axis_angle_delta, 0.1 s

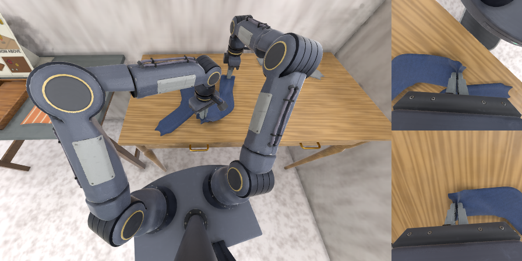R 570 -345 862, 0 0 -100, -96 28 0, 5. L 356 -138 861, 0 -1 -100, -35 94 -1, 3. Base. Camera 36 -18 1345, 46 -12 -88, -26 -97 0

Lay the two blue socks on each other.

right position: 1.1 4.7 0.0; rotation: 0.00 0.04 1.00 3.0; gripper: 0.7
left position: 0.1 3.8 0.0; rotation: 0.03 0.08 1.00 3.6; gripper: 0.0
base: 0.0 0.0 0.0
